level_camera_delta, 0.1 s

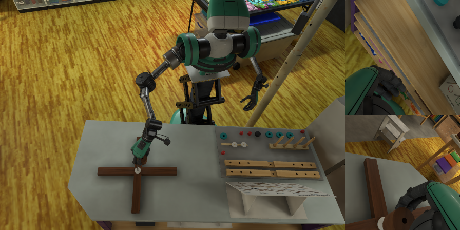R -71 1085 502, 1 100 1, -63 1 -78, 34, tips 15 21 124, 24 70 125, 5 71 125, -11 43 56, -22 42 51. L 611 1216 1005, -83 41 -38, -55 -71 44, 56, tips 15 -11 124, 21 -82 125, 4 -83 125, -12 -82 121, -28 -85 109. Base. Camera 2077, 6 80 59, 100 -8 0

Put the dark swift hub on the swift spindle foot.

R471496490499510501485t502521495i498490498m500490497r500500500l501499501 L500500500500500500499t500500500i500499500m500500500 B500500500
